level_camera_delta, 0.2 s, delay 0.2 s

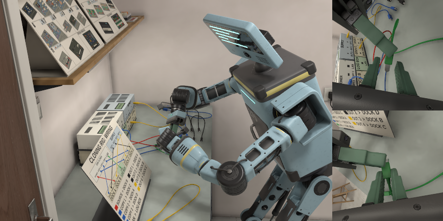R -13 776 1589, -25 75 -62, -40 50 77, 14. L -37 777 1566, -6 47 88, 23 86 -45, 29. Base. Camera 900, -2 37 93, 100 5 0

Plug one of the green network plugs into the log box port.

R498500503501501500486 L507479450496493491500 B500500500
